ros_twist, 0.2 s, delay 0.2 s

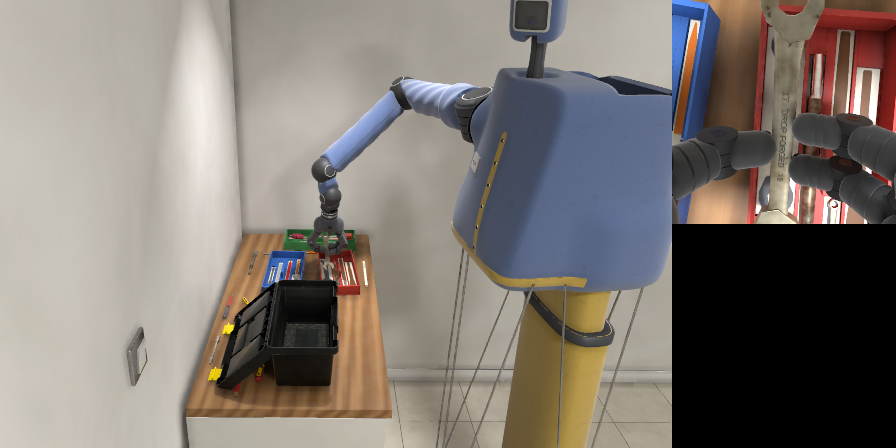R 443 -698 92, 0 -29 -96, -100 5 -1, 9, tips 0 -17 159, 15 14 160, -15 14 160. Base. Camera 718 1294 1061, -14 -91 -39, -99 15 1

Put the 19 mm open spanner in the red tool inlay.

twist: {linear: {x: -0.002, y: 0.001, z: 0.002}, angular: {x: 0.00, y: 0.00, z: 0.00}}
gripper: {position: 0.000}
thumb: {thumb_x: 0.000, thumb_y: 0.000, thumb_z: 0.000}
index: {index_x: 0.000, index_y: 0.000, index_z: 0.000}
middle: {middle_x: 0.000, middle_y: 0.000, middle_z: 0.000}
cmd_vel: {linear: {x: 0.000, y: 0.000}, angular: {z: 0.00}}
